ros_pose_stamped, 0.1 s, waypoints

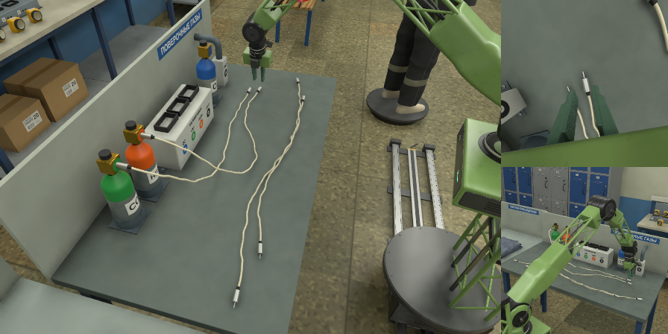R 959 -150 55, 2 -17 -98, -100 -9 0, 25. Base. Camera 428 1042 797, 31 -65 -69, -90 -43 0
pose: {position: {x: 0.9591, y: -0.1499, z: 0.0547}, orientation: {x: 0.734, y: -0.673, z: 0.066, w: 0.058}}
gripper: {position: 0.0250}
base: {forward: 0.0000, left: 0.0000, turn_left: 0.000}

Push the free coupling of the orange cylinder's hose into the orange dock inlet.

pose: {position: {x: 0.9591, y: -0.1499, z: 0.0347}, orientation: {x: 0.738, y: -0.669, z: 0.066, w: 0.058}}
base: {forward: 0.0000, left: -0.0001, turn_left: 0.000}
